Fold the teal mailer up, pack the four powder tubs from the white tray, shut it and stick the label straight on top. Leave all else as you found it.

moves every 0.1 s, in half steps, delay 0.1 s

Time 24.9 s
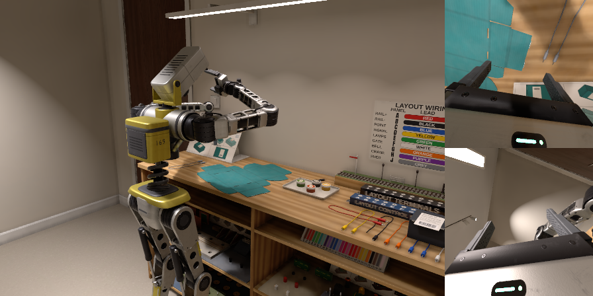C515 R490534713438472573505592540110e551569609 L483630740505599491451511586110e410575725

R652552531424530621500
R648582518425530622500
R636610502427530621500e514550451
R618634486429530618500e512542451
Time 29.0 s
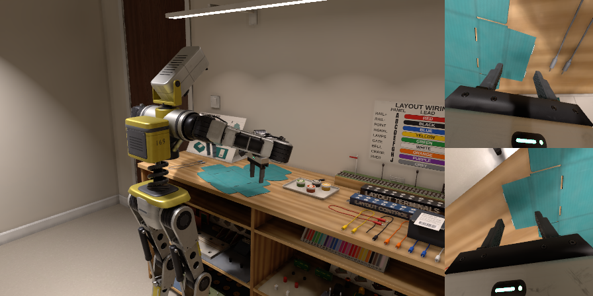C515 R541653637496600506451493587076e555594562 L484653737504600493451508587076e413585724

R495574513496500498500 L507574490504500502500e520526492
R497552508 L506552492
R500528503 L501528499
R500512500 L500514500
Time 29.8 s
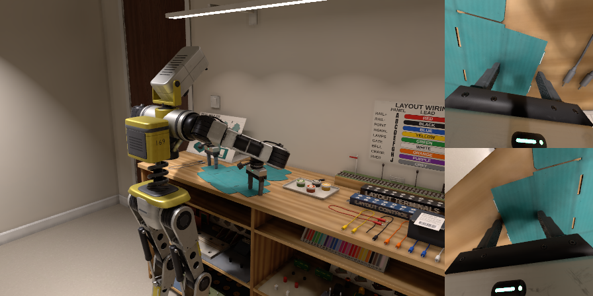C515 R540666638497600504451495587076e554599566 L485666736503600496451505587076e417590722

R497506511500500500500 L507506490
R494504517 L512506486
R492504521 L513504482
R494502517 L512502483
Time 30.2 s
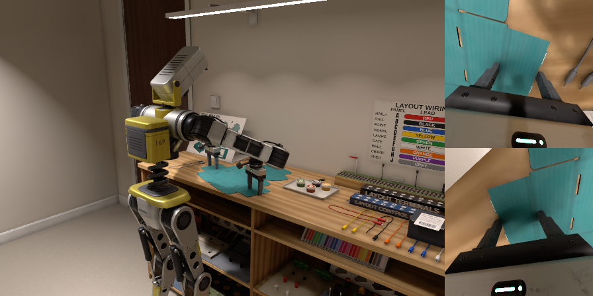C515 R540666640498600503451497587077e554600568 L486666735502600497451504587077e417590722

R495500513503500500500 L509500486497502500500
R494494511 L509494486499502499500
R494488511500498500500 L509490486500502500500
R492482512500498500500 L510482485
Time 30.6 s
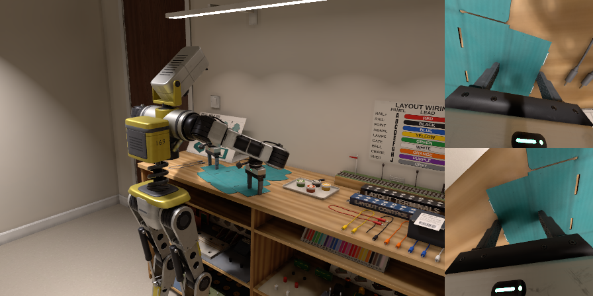C515 R540666640499600502451498587078e554600569 L486666735501600498451502587078e418590722

R491476514 L511476482499502499500
R491468517 L512470481
R488464519504500502500 L514466476
R485462525 L517464471
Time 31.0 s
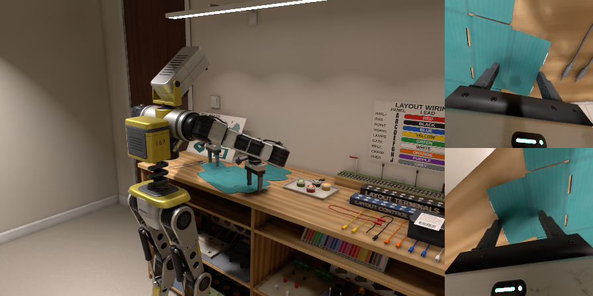C515 R539659642500600500451500587078e555599572 L487659734500600500451500587078e418587723

R484464526 L515466472
R496476504 L504480493
R512494478 L489496521
R523514460506500503500 L477516540494500497500
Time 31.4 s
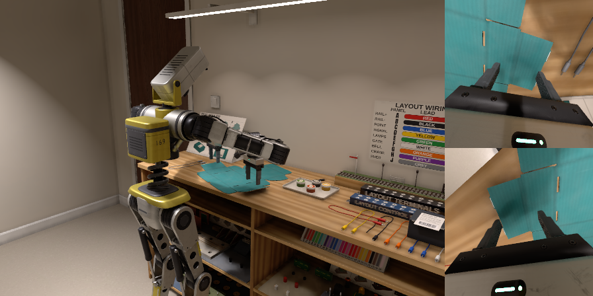C515 R539655642500600501451499587076e555597571 L487655733501600499451501587076e417586723

R523532460507500504500 L477530540493498496500
R514546476507500504500 L488546522493500496500e499516499
R501550499506500503500e496508490 L499552501494500497500
R491536517 L511536482
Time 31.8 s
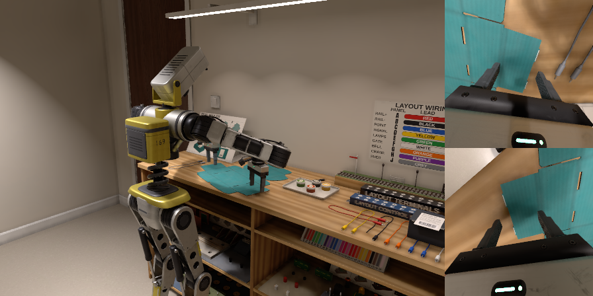C515 R542663637497600506451493587076e554598563 L484663738503600494451507587076e416589723

R483514529 L517514471499500499500
R484496526503500503500 L515494472497500497500
R489486518506500503500 L511486482494500497500
R492486515508498503500 L509488483
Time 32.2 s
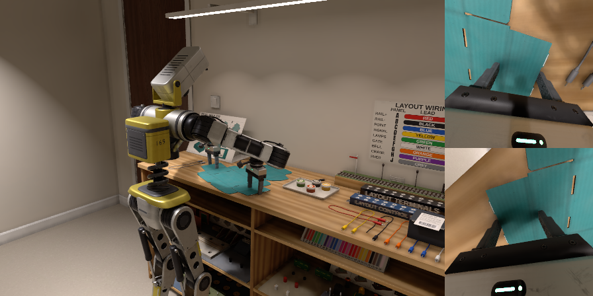C515 R540664641496600506452493587078e554599567 L487664734504600493451508587079e416590723

L509496486494502497500
R492498512
hold
R492496512507500504500 L509498486494500497500
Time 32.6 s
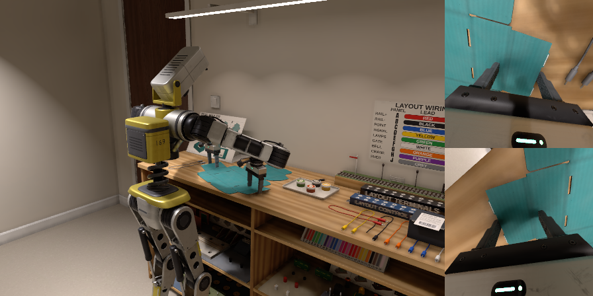C515 R540663641496600507451492587079e554599566 L487663734505600493451509587079e416590723

R495480513517500509500 L509482489483500491500
R497462511528498515481 L509464489472502485481
R497458508533498518500 L509462489469502482500
R494464511533500518471 L510468485467502482483
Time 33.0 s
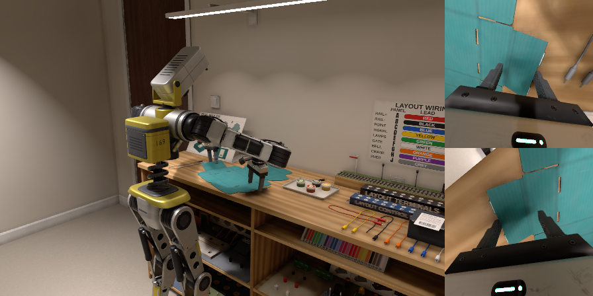C515 R540657641488597521452475584061e554596558 L487657734512597479452525584061e414589723

R495476510533500518500 L506478492467500482500
R496482507535500520485 L503482494465500480486
R496486504533500518500 L502488496468500481500
R498492504528500515484 L502494496472500485483
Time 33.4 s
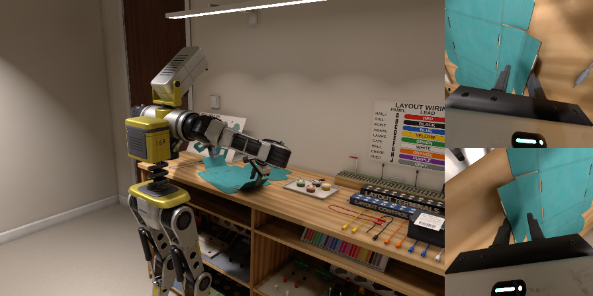C515 R539653643477588541457453577034e552593550 L488653733524588459457548577035e412592723

R504500499517500509500 L499502501483500491500
R504508493 L497508506
R503506494
hold
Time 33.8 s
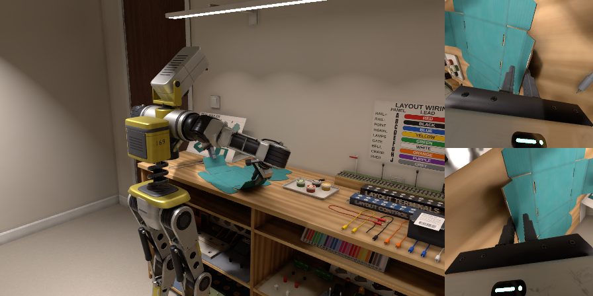C515 R540654642472582550460443571018e550592544 L487654733529582450460558571018e413595722

L500502500
R500502500500500500482 L500502500500500500482
hold
hold
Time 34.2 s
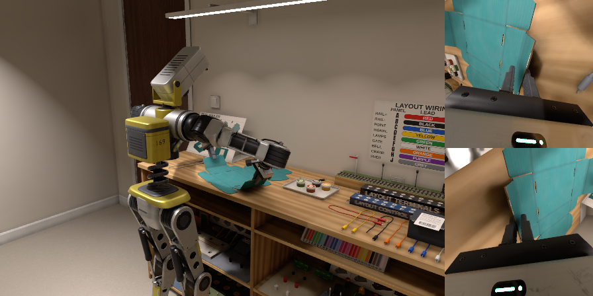C515 R540654642472582550460443571002e550592544 L487654734529582450460558571002e413595722

R499500501
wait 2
R501490510489496494500 L499488487512496508500
R504478519476492486500 L497478476525492515500e468468513
R502472526471490483500 L494472470528490518500e471458513
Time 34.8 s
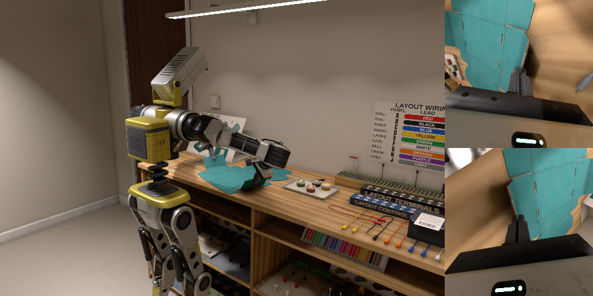C515 R540652643474586544456449574002e552593549 L487652732526586456456551574002e409591723

R502474526471490483500 L495474469526490516500
R500476527472490482500 L500474467525490518500
R498478527472490482500 L501476466526490519500
R496478528472490482500 L503478465526490519500
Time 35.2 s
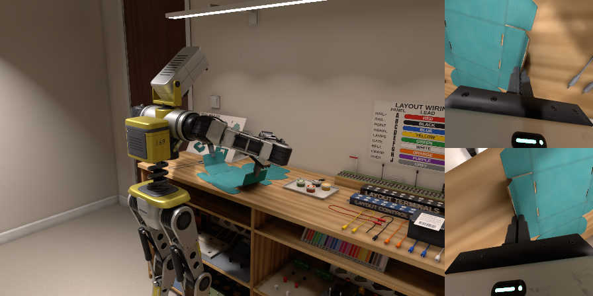C515 R541647647483595525447469579002e555594561 L486647727518595475446531579002e407586725

R495480530474490481500 L504480463525490521500
R493484531474490481500 L505484465525490521500
R492486532472490479500e498484592 L507486463523490522500
R490488531472490479500 L510488464523490522500
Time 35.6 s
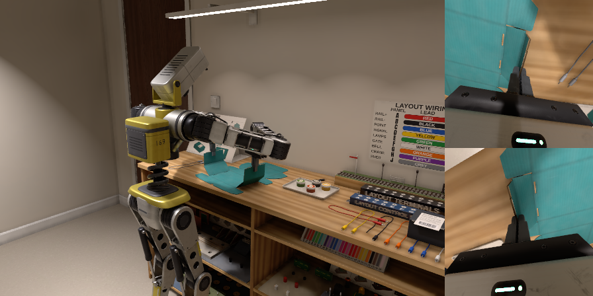C515 R540642653498600502437498578002e556592585 L487642718502600499437502578002e416579724

R492490529475490479500 L508492465523490522500
R501502516481490482500 L496504479519490520500
R513516502485490487500e495486530 L485516492514490515500
R519524496486490488500e498484518 L479524498512490513500
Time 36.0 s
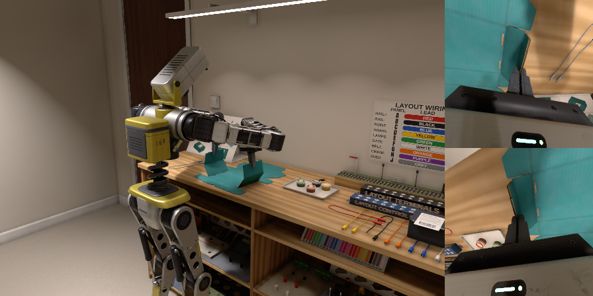C515 R539641658512598487434518573002e554590596 L488641713488598514433482572002e425577722

R520528498486490488500e497490517 L480528496511490515500
R516532496489494488500 L484532501509494513500
R512534495492498491500 L488536505507498510500
R506534495493500493500 L493536504505500509500
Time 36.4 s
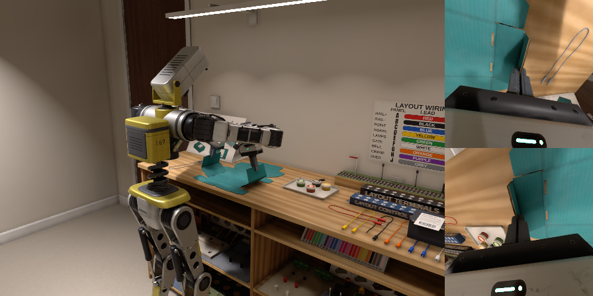C515 R543646656522595478432531566002e553588600 L484645713478595522431469566002e428578721

R503534497495500494500 L496536501504500507512e517512492
R501524499497500497500 L499524499501500504500e512506495
Le506504497
R499502501500500500500 L500502500
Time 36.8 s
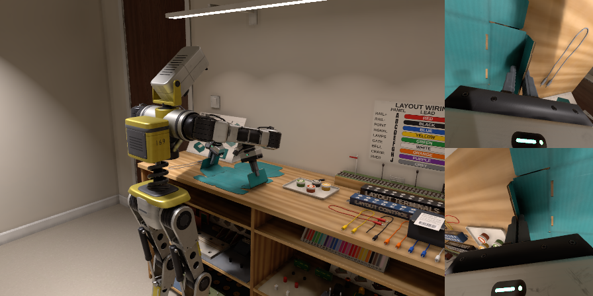C515 R544652655527593474433537564002e552590602 L483652714473593526433462564014e431581720

L501502499497500497500
L513506488489500488500
L526508475480500478514
L532512470473500474500
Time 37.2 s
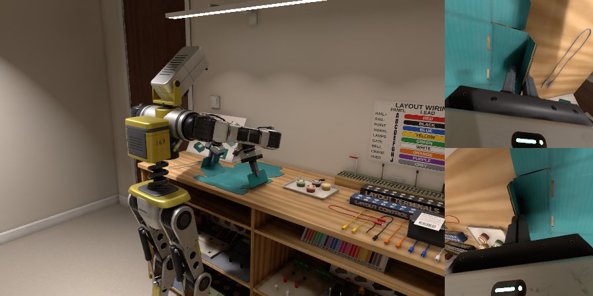C515 R544652655527593474433538564002e552590602 L484652712478595521431469566017e429582721

L529512473473500474505
L526516475474500472500
L525522477474500472500
L522530477477502475500
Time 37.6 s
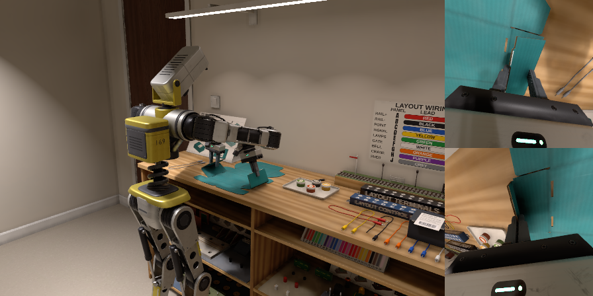C515 R545652655529592472434540564002e552590602 L488654708495600505427493569039e422586722

R493504510505498506511 L522534477481502480500
L518532481486500485500e492516500
R494504505505500506500 L507526493
R485506514512500513500
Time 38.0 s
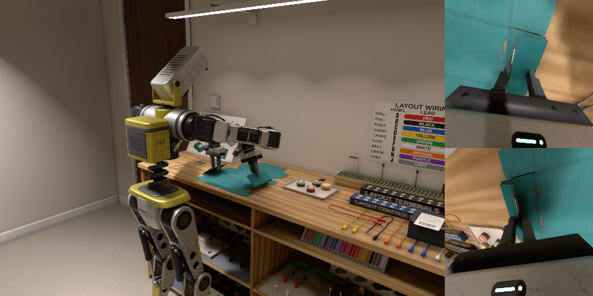C515 R544652655528592473433539564014e552591603 L491660706505600495428507569035e420589722

R472510526522500523513 L501506499
R468512530527500529500
R474510525527500529506
R479514522525500526500
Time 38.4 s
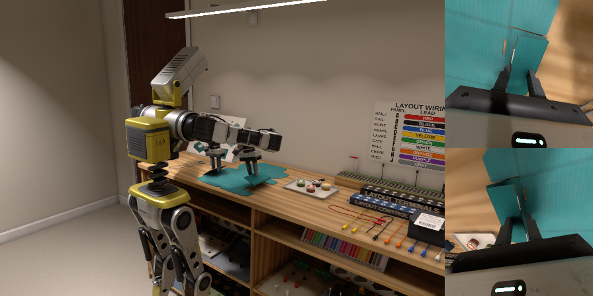C515 R539654660512599488429517568035e553594597 L491661706506600495428508569035e419589722

R484520518523500525500
R487524512519500520500
R490526510515500516500e501512477
R494526505
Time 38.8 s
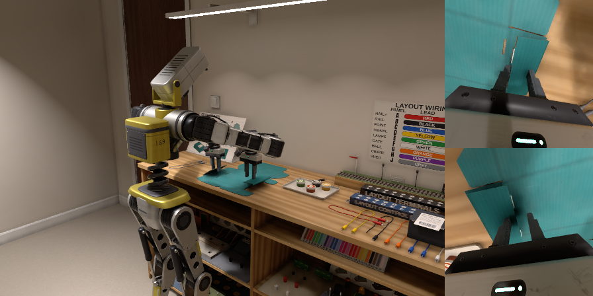C515 R535658664496600503428495569034e553597591 L491661706506600495428508569035e419589722

R500520500 L501502499
R503494497497500497500 L499486501503502503500
R509468495493500493500 L496466504507502507500
R510456490492500491500 L491456508507500507500
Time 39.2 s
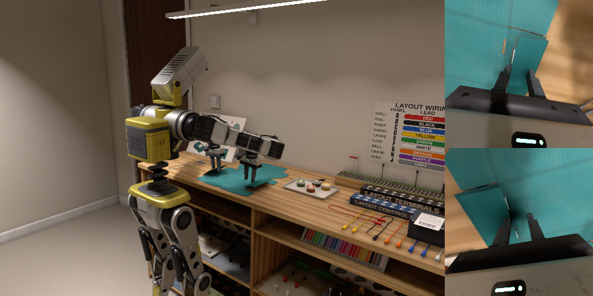C515 R535658664496600504428494569034e554596592 L491659706504600496428506569034e420587722

R513458488493500493504 L487458512505500506504
R515460486 L487460515504500504500
R515462486499500499513 L485462514501500501512
R515470486 L485468514
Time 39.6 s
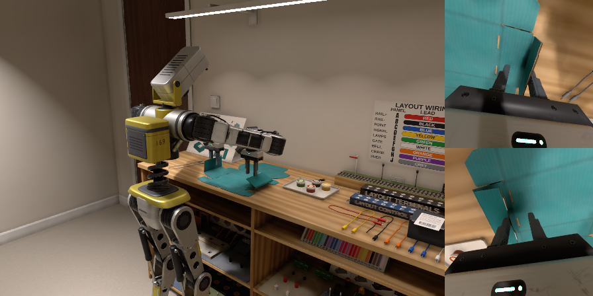C515 R538649661500600500428500569050e555592590 L488649708501600500428500569049e418582724

R513470485500500500511 L484470515500500500512
R517456471 L468456516
R516442452 L451444512500500500500
R482458440506500500500 L441458481500500494500
